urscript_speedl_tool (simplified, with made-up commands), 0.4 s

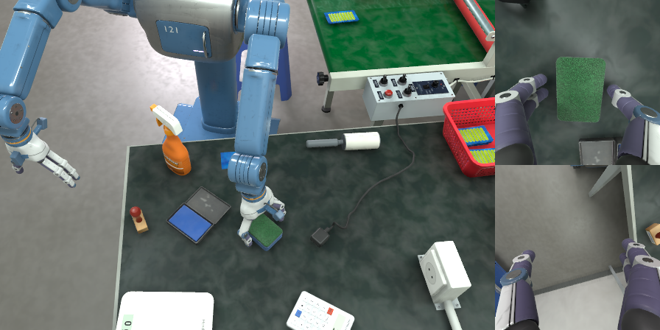R -510 883 596, 0 100 0, 98 0 -21, 126, tips 0 -75 146, 12 74 147, -12 74 147. L 38 999 504, 17 98 -12, -71 4 -70, 91, tips 0 54 145, 12 -53 147, -12 -53 147. Camera 1776, 0 82 58, 100 0 0

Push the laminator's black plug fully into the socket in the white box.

right: speedl(in_tool([0.000, 0.000, 0.000, 0.00, 0.00, 0.00]), a=5)
right: rq_move(0)
right: set_thumb([0.000, 0.000, 0.000])
right: set_index([0.000, 0.000, 0.000])
right: set_middle([0.000, 0.000, 0.000])
left: speedl(in_tool([0.039, -0.027, -0.082, -0.06, 0.16, 0.18]), a=5)
left: rq_move(70)
left: set_thumb([0.000, 0.000, 0.000])
left: set_index([0.000, 0.000, 0.000])
left: set_middle([0.000, 0.000, 0.000])
